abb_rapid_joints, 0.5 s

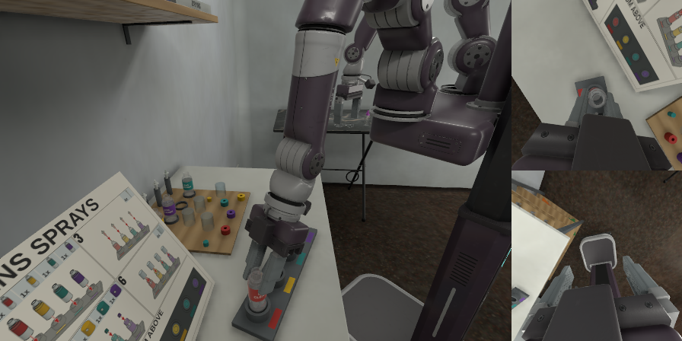R joints -29 19 23 113 0 25 29, 349 -28 1019, 0 0 -100, 0 -100 0, 94. L joints 93 42 27 101 1 -15 0, 33 634 913, -3 43 -90, 100 7 0, 31. Torso joints 808. Base. Camera -230 824 1284, 73 -53 -44, -60 -80 -3
T_ROB_R: MoveAbsJ [-28.9,19.3,23.3,112.8,0.0,24.6,28.8], vmax, fine, tool0;
T_ROB_R: g_MoveTo 94.0;
T_ROB_L: MoveAbsJ [93.3,41.6,27.1,101.0,1.2,-15.2,-0.3], vmax, fine, tool0;
T_ROB_L: g_MoveTo 31.1;
Set_torso [808.2];
Set_base [0.0,0.0,0.0];

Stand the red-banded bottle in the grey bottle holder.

T_ROB_R: MoveAbsJ [-28.9,19.4,23.3,112.7,0.0,24.6,28.9], vmax, fine, tool0;
T_ROB_L: MoveAbsJ [93.4,45.0,27.9,98.6,0.8,-17.1,0.0], vmax, fine, tool0;
T_ROB_L: g_MoveTo 28.3;
Set_base [0.0,0.1,0.0];
